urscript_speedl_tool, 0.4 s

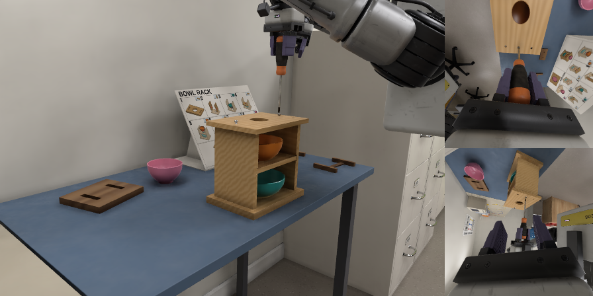R 226 -38 1210, -31 74 -60, 95 21 -23, 50. L 160 -26 986, 0 100 0, -65 0 76, 29. Base. Camera 368, 0 24 97, 100 -1 0

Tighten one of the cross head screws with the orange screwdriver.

speedl(in_tool([0.000, 0.000, 0.000, 0.00, 0.00, 0.00]), a=5) # right
rq_move(119) # right
speedl(in_tool([0.000, -0.001, -0.001, 0.00, -0.02, -2.06]), a=5) # left
rq_move(255) # left
set_base([0.000, 0.000, 0.000])
